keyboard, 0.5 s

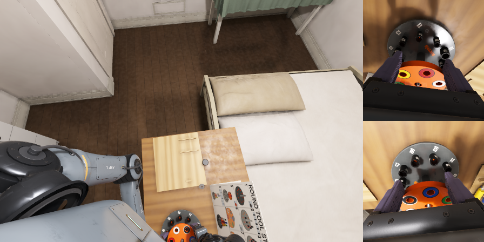R 71 893 -241, -20 98 -7, 26 -1 -96, 82. L -66 892 -278, 23 97 7, -27 0 96, 82. Base. Camera 1013, 0 93 36, 100 0 0

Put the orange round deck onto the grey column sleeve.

R> f7 x2 L> f8 x2
